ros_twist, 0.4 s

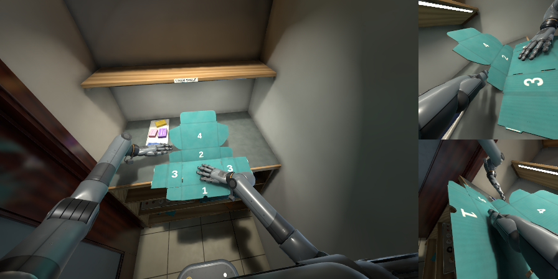R 512 -74 809, 19 27 -94, 63 71 33, 28, tips 58 103 74, 33 142 98, 6 153 101, -22 144 97. L 658 216 869, -7 -26 -96, -60 78 -17, 27, tips 57 -103 74, 33 -142 98, 6 -152 101, -22 -144 97. Base. Camera 129 -11 1524, 71 -9 -70, -13 -99 0

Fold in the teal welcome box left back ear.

right_twist: {linear: {x: 0.000, y: 0.000, z: 0.000}, angular: {x: 0.00, y: 0.00, z: 0.00}}
right_gripper: {position: 0.013}
right_thumb: {thumb_x: 0.000, thumb_y: 0.000, thumb_z: 0.000}
right_index: {index_x: 0.000, index_y: 0.003, index_z: -0.006}
right_middle: {middle_x: 0.000, middle_y: 0.000, middle_z: 0.000}
right_ring: {ring_x: 0.000, ring_y: 0.002, ring_z: -0.004}
left_twist: {linear: {x: 0.011, y: 0.025, z: -0.004}, angular: {x: 0.10, y: -0.01, z: 0.00}}
left_gripper: {position: 0.026}
left_thumb: {thumb_x: 0.000, thumb_y: -0.003, thumb_z: 0.000}
left_index: {index_x: 0.000, index_y: -0.001, index_z: -0.003}
left_middle: {middle_x: 0.000, middle_y: 0.000, middle_z: 0.000}
left_ring: {ring_x: 0.000, ring_y: 0.000, ring_z: 0.000}
cmd_vel: {linear: {x: 0.000, y: 0.000}, angular: {z: 0.000}}
